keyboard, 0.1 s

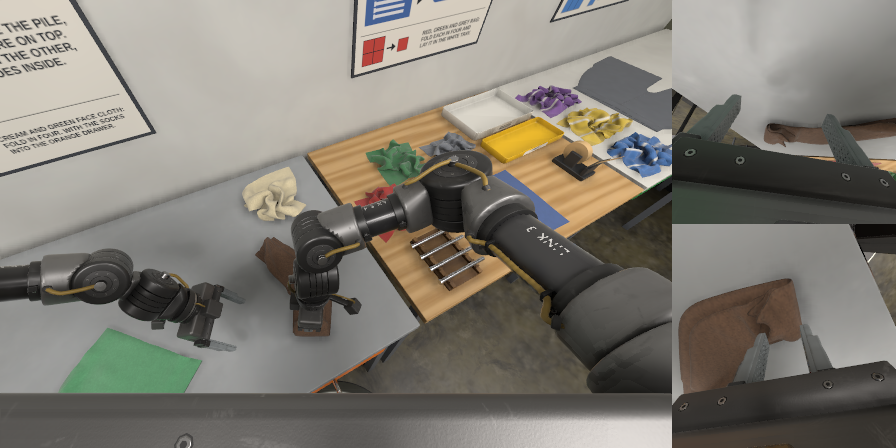R -62 671 209, -13 99 -4, -3 -5 -100, 39. L -241 684 200, 50 86 0, 0 0 100, 100. Base. Head 0 54. Camera 1562, 0 81 58, 100 0 0

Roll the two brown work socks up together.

R> f3 s5 i3
